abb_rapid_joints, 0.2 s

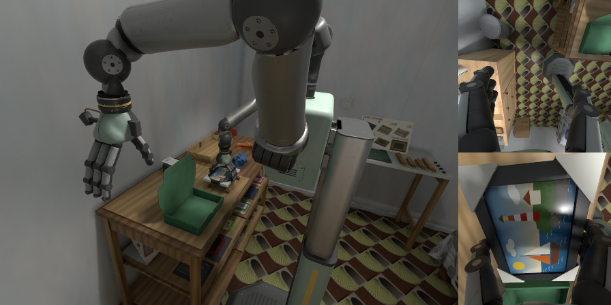R joints 88 54 -122 103 -57 -9 -43, 461 -325 83, 1 0 -100, -100 0 -1, 126, tips 0 -83 140, 23 81 142, 0 81 142, -23 81 142. L joints 9 139 1 117 -73 48 -149, 367 445 523, 0 0 -100, 0 -100 0, 126, tips 0 76 145, 23 -74 147, 0 -74 147, -23 -74 147. Torso joints 861. Base. Camera -8 762 798, 34 -84 -43, -92 -40 6
T_ROB_R: MoveAbsJ [87.7,53.8,-121.8,102.8,-56.6,-8.8,-43.4], vmax, fine, tool0;
T_ROB_R: g_MoveTo 126.1;
T_ROB_R: Set_thumb [0.0,-83.3,140.3];
T_ROB_R: Set_index [23.0,81.1,142.0];
T_ROB_R: Set_middle [0.0,81.4,142.4];
T_ROB_R: Set_ring [-23.0,81.3,142.0];
T_ROB_L: MoveAbsJ [8.7,139.0,0.9,116.8,-73.4,47.7,-149.4], vmax, fine, tool0;
T_ROB_L: g_MoveTo 126.1;
T_ROB_L: Set_thumb [0.0,75.7,144.9];
T_ROB_L: Set_index [23.0,-74.1,146.5];
T_ROB_L: Set_middle [0.0,-74.1,146.5];
T_ROB_L: Set_ring [-23.0,-74.1,146.5];
Set_torso [860.6];
Set_base [0.0,0.0,0.0];

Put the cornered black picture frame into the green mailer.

T_ROB_R: MoveAbsJ [88.8,50.6,-119.4,107.0,-60.5,-9.7,-36.0], vmax, fine, tool0;
T_ROB_R: Set_thumb [0.0,-58.4,149.0];
T_ROB_R: Set_index [23.0,69.0,146.6];
T_ROB_R: Set_middle [0.0,67.2,148.0];
T_ROB_R: Set_ring [-23.0,69.4,146.6];
T_ROB_L: MoveAbsJ [8.6,139.0,0.9,116.7,-73.4,47.7,-149.5], vmax, fine, tool0;
Set_base [0.0,-0.2,0.0];
